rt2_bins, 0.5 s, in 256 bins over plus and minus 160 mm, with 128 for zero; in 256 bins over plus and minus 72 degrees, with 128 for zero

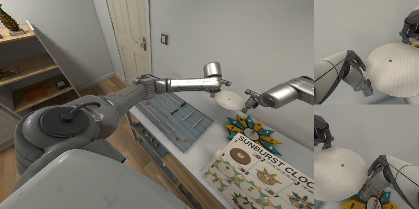R 765 -121 1032, 1 14 -99, 99 -11 0, 16, tips 16 28 123, 17 74 123, 7 47 80, -11 44 72. L 784 53 1031, -2 -14 -99, -99 11 1, 17, tips 16 -28 122, 17 -74 123, 7 -47 80, -11 -43 72. Base. Head 35 48. Camera 123 44 1548, 54 38 -75, 57 -82 0

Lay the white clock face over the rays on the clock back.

0 128 128 128 128 128 128 222 128 128 128 128 128 128 128 128 128 128 128 128 128 128 128 128 128 128 216 128 128 128 128 128 128 128 128 128 128 128 128 126 117 122 128 128
